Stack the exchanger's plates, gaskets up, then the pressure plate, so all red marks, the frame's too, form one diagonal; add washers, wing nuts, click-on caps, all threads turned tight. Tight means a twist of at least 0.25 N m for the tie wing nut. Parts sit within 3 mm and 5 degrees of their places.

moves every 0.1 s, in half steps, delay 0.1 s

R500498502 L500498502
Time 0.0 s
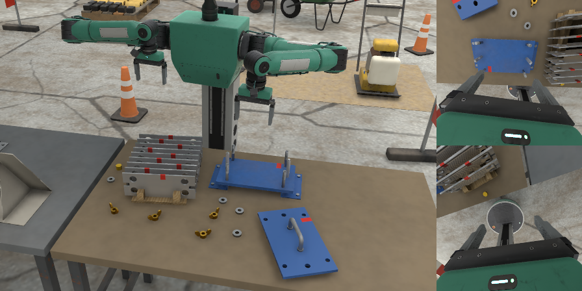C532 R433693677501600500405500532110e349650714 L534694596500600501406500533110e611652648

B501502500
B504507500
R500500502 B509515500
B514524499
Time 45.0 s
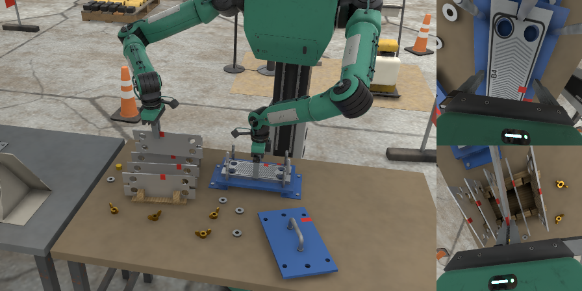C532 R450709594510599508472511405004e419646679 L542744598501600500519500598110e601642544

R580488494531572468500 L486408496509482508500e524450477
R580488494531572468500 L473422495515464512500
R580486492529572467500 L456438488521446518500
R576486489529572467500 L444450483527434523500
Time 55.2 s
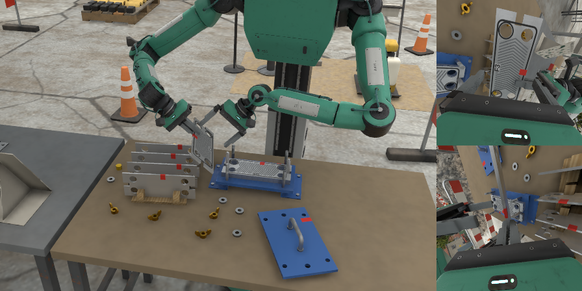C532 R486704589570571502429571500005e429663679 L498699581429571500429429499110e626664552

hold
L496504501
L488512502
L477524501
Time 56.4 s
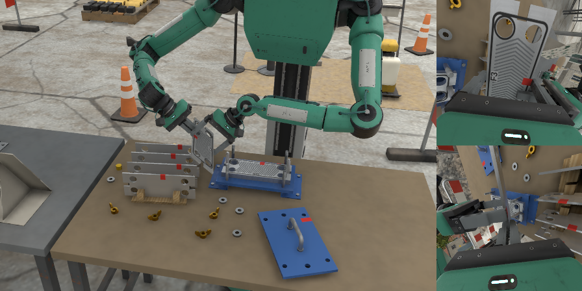C532 R486704589570571502429570500005e429663679 L490707581430571500429430499100e618667555

L503498501500500500490
L503498501500500500490
R505498502498500501517
hold
hold
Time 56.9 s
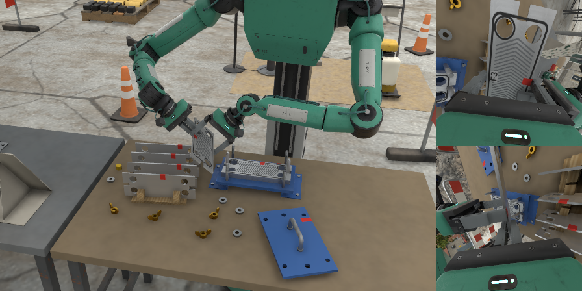C532 R486704589570571501429570499019e429663679 L489707581430571500429430499099e618667555

hold
R498496501
R488486502
R475474500501498502500 L505498502
R457468498498490505500 L510500505497506499500
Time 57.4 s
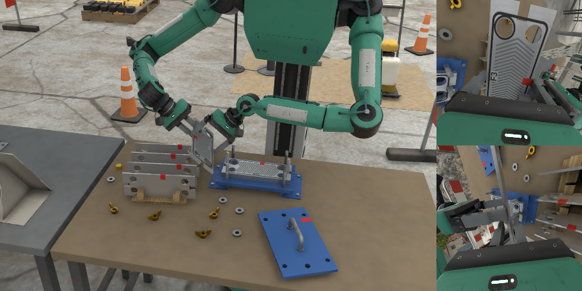C532 R485703589570571501429570499022e428662680 L489707581430571500429430499099e618667555

R442472492491480510500 L518504509494514496500
R437502483483460518500 L535510516486534490500
R442536478476442527500 L555518525479552482500
R443554471471430533500 L573522528473566477500e499414448
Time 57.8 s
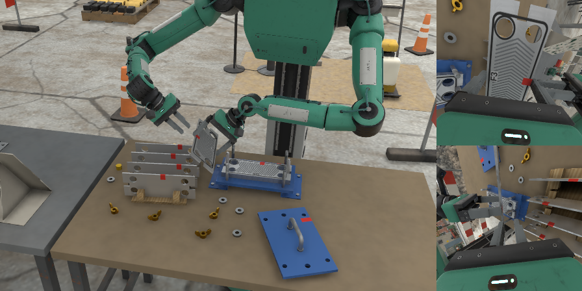C532 R473699587565576507425565484022e426658675 L493709583433574505427433511099e619663552

R440558468469426534500 L581526532471572476500e489408451
R436560467470424536500 L583528533470574474500
R436560467468424536500 L586528534469576472500
R435558465468426536500 L585526532469576472500
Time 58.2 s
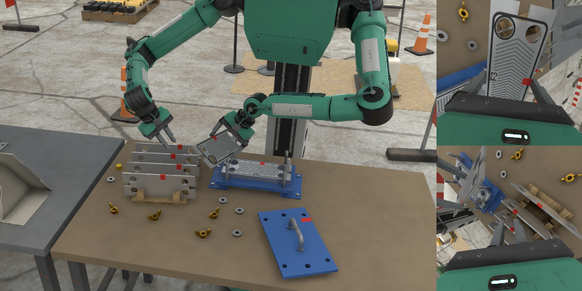C532 R460711580539591517436540434022e427659664 L508715588452586517435452559099e618646542

R438556462467426534500 L584526530470576474500
R443552463471430533500 L586528528468576475500e452444491
R451544468474440528500 L585526526468574475500e444446496
R469528479481460519500 L579524521470570474500
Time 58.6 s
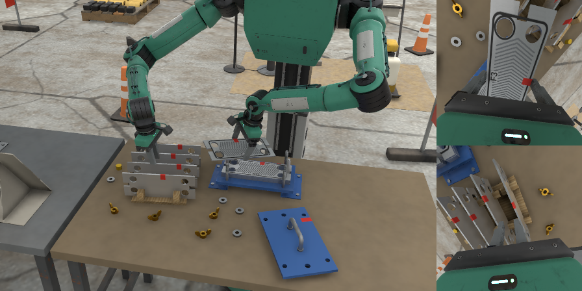C532 R447723572509599509474511404022e427658659 L526721594478596516472478593099e611633539

R484516491489478512500 L572520520473566476500
R497504497 L551514514482546483500
L532506508488528489500
L516502505
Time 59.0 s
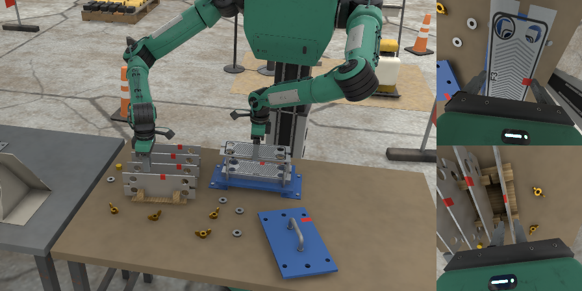C532 R442728569499600501493501400022e427658660 L539726598498600502514498599099e600626539

hold
R503498501
L503498501
hold
hold
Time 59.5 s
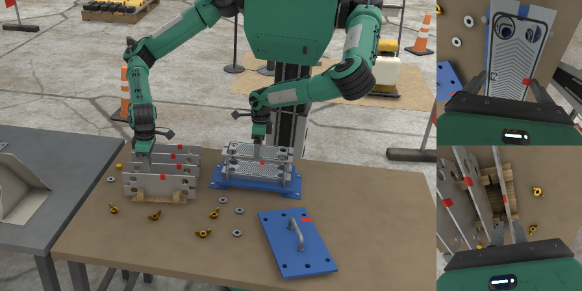C532 R442728569499600501493501400022e427658659 L541726598500600500519500598099e598626540

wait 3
R503508503 L503508503
R503522503 L505520502
R503540503 L504524501
R503550501 L502524499
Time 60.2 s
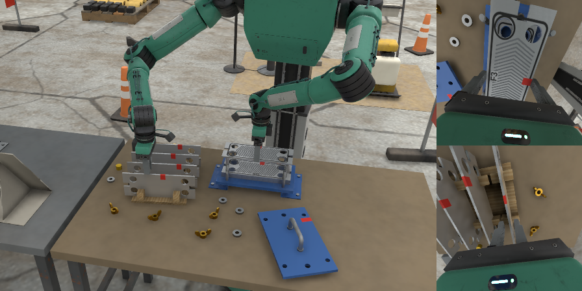C532 R442732569499600501493501400022e428660659 L541730598501600500519500598099e599629540

R504544501 L503526501
R504530501498498501478 L503532503e494516506
R503514501 L503544501
L503550501
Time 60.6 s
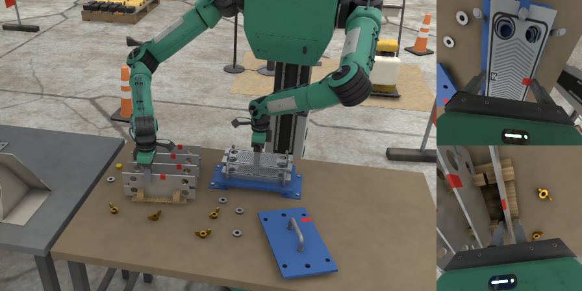C532 R442740569499600500494500400011e430662659 L541736598500600500519500598099e598632541

L503546501
L503534501e511536509
R503496501 L503520501e519534506
R503490501 L504506501500500500511e520526504
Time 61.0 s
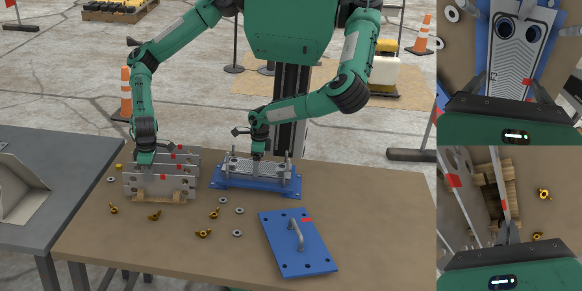C532 R442740569499600500494500400005e430662659 L541745598500600500519500598100e598639544

R503472501
R501446502
R501416502
R505396502500502500500
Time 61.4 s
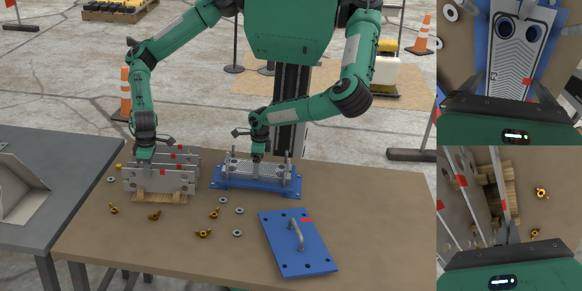C532 R442733569499600500494500400005e428661660 L541745598500600500519500598110e601642544

R510392505503506497500 L503496501
R518404511506514494500 L503488501
R536430519514532485500 L503464501
R557458529521550476500 L501440502
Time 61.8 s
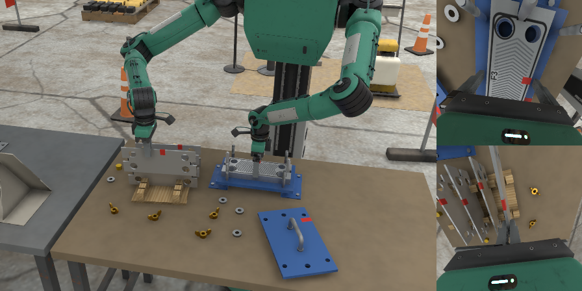C532 R444712571502600503486503401005e424654660 L541744598501600500519500598110e601642544

R572478537528564469500 L493420498503492503500
R579484539529570469500 L486414496509480508500
R583486539529572469500e511522513 L470424491515460514500e542476481
R585488539531572466500e508520525 L453442486524442519500e553498488
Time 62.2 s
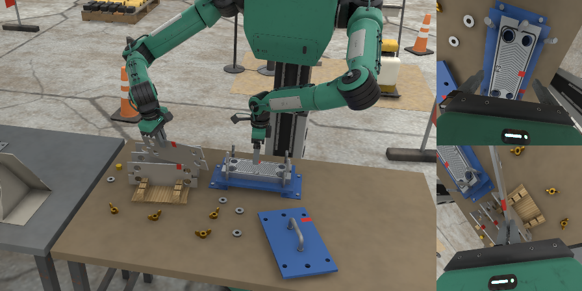C532 R458708578527595515446528420005e426657661 L539727597496600504509496600110e604634540

R583486537531572466500 L441452482529432524500e561518494
R579486534529572467500 L436456480530428526500e561532500
R579486532529570467500 L433456478531426528500e557542506
R574486530527566468500 L433454477531424528500e551548512
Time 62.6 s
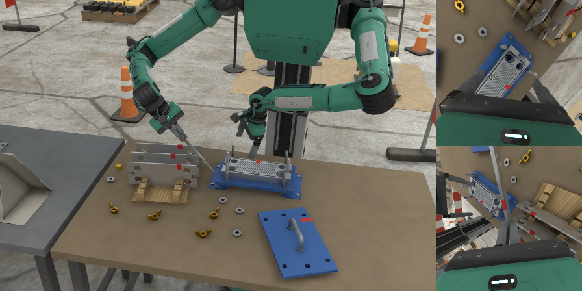C532 R475705585555582512425556465005e428661669 L526717593474595517463474589110e616636539

R556488523521552476500 L435454476531426528500e544552517
R537490515516536484500 L434452474531426528500
R519494506508518491500 L435454471531424528500
L437454471530426526500
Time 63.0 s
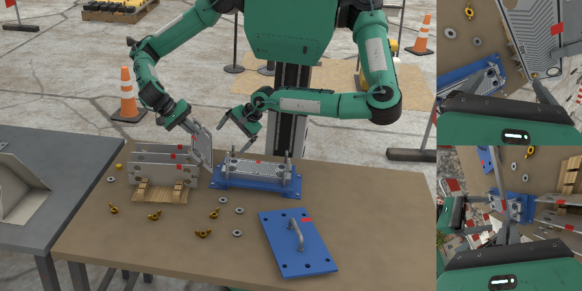C532 R485704589570572502428570499005e429663679 L511708588448584516431448550110e625647542

R504498501 L443458471527432524500e505570540
L452464476524442521500e497562539
L468474486516460516500
L485486494507478508500
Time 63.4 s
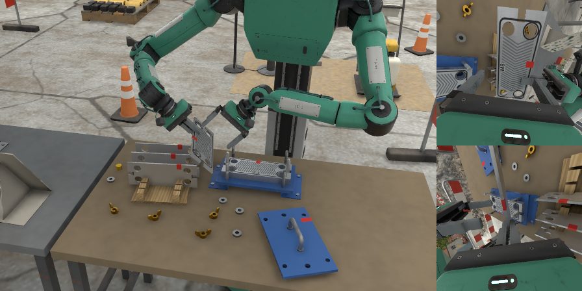C532 R486704589570571501429570500005e429663680 L500700582431572503428431504110e627661550

L497492497
L503498501501498502500
L503498501
hold
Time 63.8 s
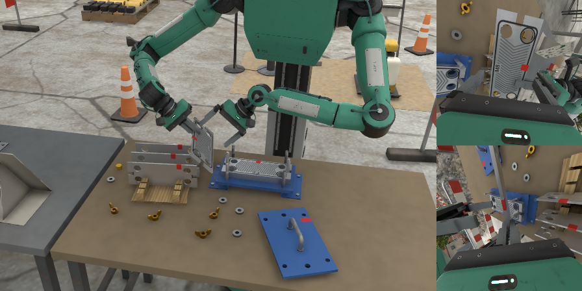C532 R486704589570571501429570500005e429663680 L498699581429571500429429499110e626665553

L501498502
L496504501
L488512502
L478524503
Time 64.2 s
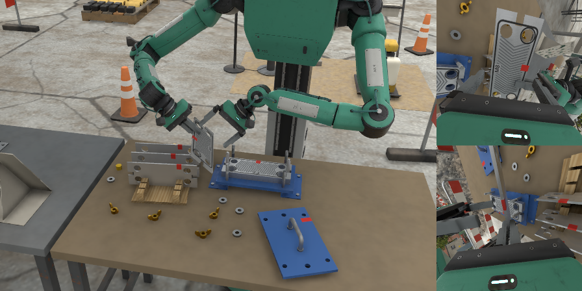C532 R486704589570571501429570500005e429663680 L497700581429571500429429499110e626666553

L469532502
L469532502497502499500
L475524502e472502505
L488514502e484498501
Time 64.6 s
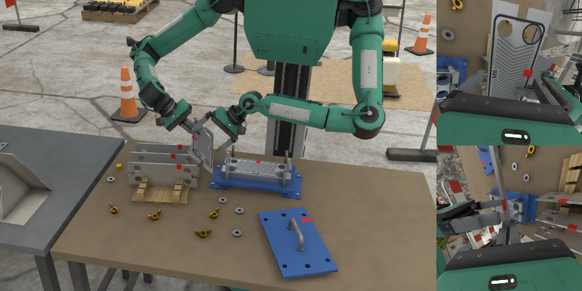C532 R486704589570571501429570500005e429663680 L491706581430571500429430500110e620668555

L496504501501500502460
L503500501501500502460
L504498501500500500460
hold
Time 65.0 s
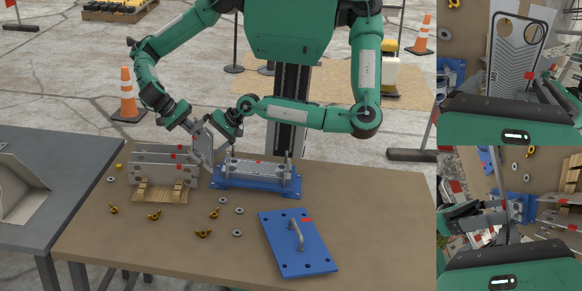C532 R486704589570571501429570500005e429663680 L489707581429571501429429500110e619668556

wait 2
L503498501500500500490
L503498501500500500490
L503498501500500500490
hold
R503498501500500500517
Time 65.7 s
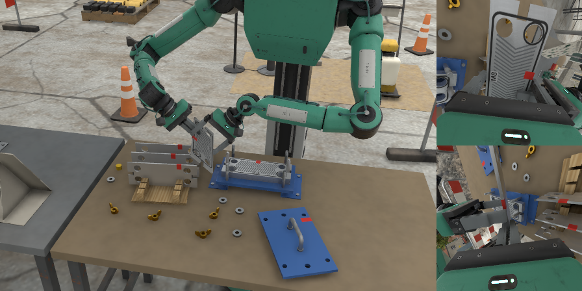C532 R486704589570571501429570500005e429663680 L489707581430571501429430500099e618668556

hold
hold
hold
R501496502
R490484501
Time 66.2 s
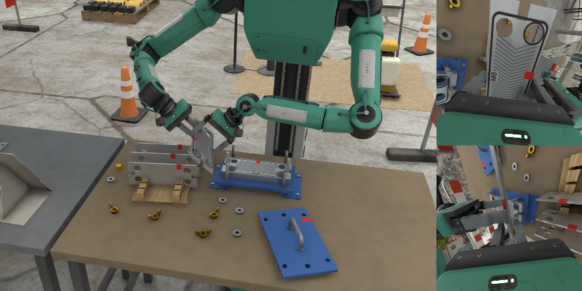C532 R486704589570571501429570500022e429663680 L489708581430571501429430500099e618668556

R475472502498498501500
R456468507496490506500 L510500503497506499500
R443474513491478510500 L518504509494514496500
R441502520483460518500 L537510517486532490500
